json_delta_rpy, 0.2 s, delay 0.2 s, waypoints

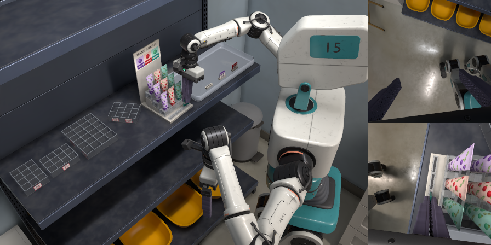R 522 -130 1053, 5 13 -99, 92 -40 0, 3. L 269 331 1106, 0 0 -100, 0 -100 0, 128. Base. Camera 93 974 2079, 27 -66 -70, -94 -33 -4

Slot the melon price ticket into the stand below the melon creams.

{"right": {"position": {"x": 1.5, "y": -2.6, "z": -3.8}, "rotation": {"roll": -0.3, "pitch": 0.0, "yaw": -0.1}, "grip": 0.00}, "left": {"position": {"x": -1.0, "y": 0.2, "z": 0.1}}, "base": {"forward": 0.0, "left": 0.0, "turn_left": 0.1}}
